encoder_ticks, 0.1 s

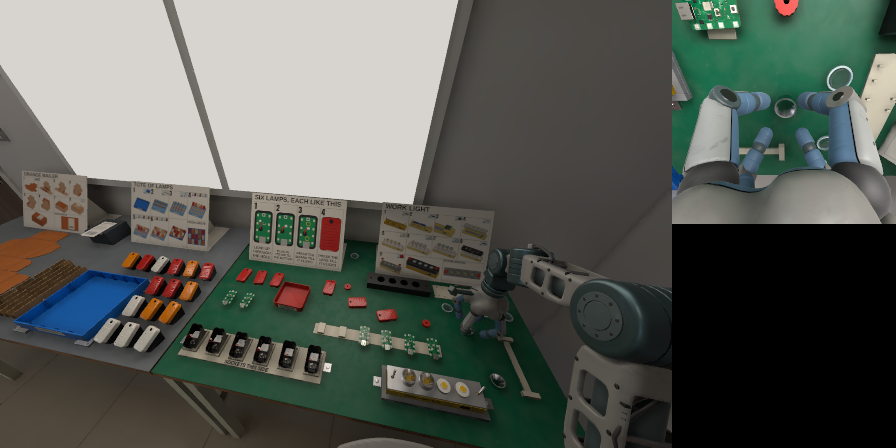R joints 78 -74 25 101 -1 54 44, 490 -186 53, -1 1 -100, 68 -73 -1, 56, tips 0 -37 157, 37 0 158, 0 38 158, -37 0 158. Torso joints 523. Base. Camera 28 176 713, 81 13 -57, 15 -99 0
2930,1210,2337,3197,2040,2665,2543,56,0,-37,157,37,0,158,0,38,158,-37,0,158,523,0,0,2048

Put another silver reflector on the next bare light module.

2929,1208,2349,3203,2045,2641,2541,56,0,-37,157,38,0,158,0,38,158,-38,0,158,523,0,0,2048
